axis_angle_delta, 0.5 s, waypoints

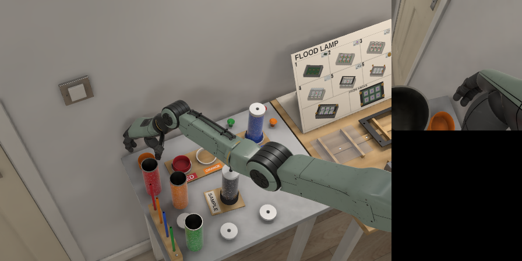R 701 506 82, 0 1 -100, 60 80 1, 79, tips 20 7 149, 31 105 150, 8 105 150, -13 48 80. Camera -217 495 1339, 60 -11 -79, -21 -98 -2

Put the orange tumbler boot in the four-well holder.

position: 0.0 0.0 -2.5; gripper: 7.8; thumb: 0.0 0.0 0.0; index: 0.0 0.1 0.0; middle: 0.0 0.0 0.0; ring: 0.0 0.0 0.0
